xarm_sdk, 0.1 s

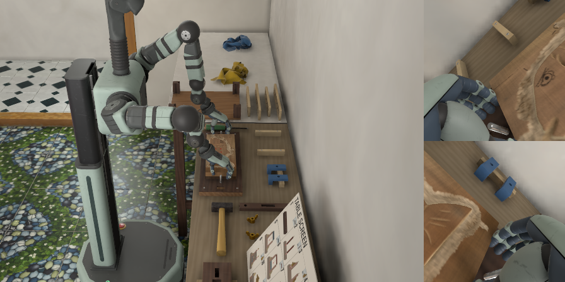R 441 -149 56, 0 8 -100, 100 -9 -1, 44, tips 12 11 105, 18 67 105, 3 68 105, -10 68 102. L 439 144 60, 0 -9 -100, -100 -9 1, 44, tips 12 -11 104, 18 -67 105, 3 -67 105, -10 -69 102. Base. Camera 431 -1702 1217, -1 84 -54, 100 2 0
right.set_servo_cartesian([441.1, -149.4, 55.5, -179.4, -4.7, 84.9])
right.set_gripper_position(467)
right.move_thumb(11.6, 10.6, 104.5)
right.move_index(17.8, 67.4, 105.3)
right.move_middle(3.4, 67.6, 105.3)
right.move_ring(-10.4, 68.2, 102.3)
left.set_servo_cartesian([439.2, 143.5, 59.5, 179.6, -5.1, -84.8])
left.set_gripper_position(465)
left.move_thumb(12.4, -10.7, 104.2)
left.move_index(17.7, -67.5, 105.2)
left.move_middle(3.5, -67.4, 105.4)
left.move_ring(-10.4, -68.5, 102.2)
base.move(0.0, 0.0, 0.0)

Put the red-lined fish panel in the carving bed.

right.set_servo_cartesian([440.1, -140.1, 57.6, -179.6, -5.8, 85.3])
right.set_gripper_position(452)
right.move_thumb(25.1, 11.1, 104.5)
right.move_index(21.1, 66.1, 105.4)
right.move_middle(3.4, 67.7, 105.4)
right.move_ring(-10.4, 68.4, 102.2)
left.set_servo_cartesian([437.6, 133.1, 59.5, 179.7, -6.4, -85.4])
left.set_gripper_position(471)
left.move_thumb(23.0, -9.8, 104.7)
left.move_index(21.7, -66.0, 105.2)
left.move_middle(3.5, -66.6, 105.3)
left.move_ring(-10.5, -68.3, 102.2)
base.move(-0.1, 0.1, 0.0)
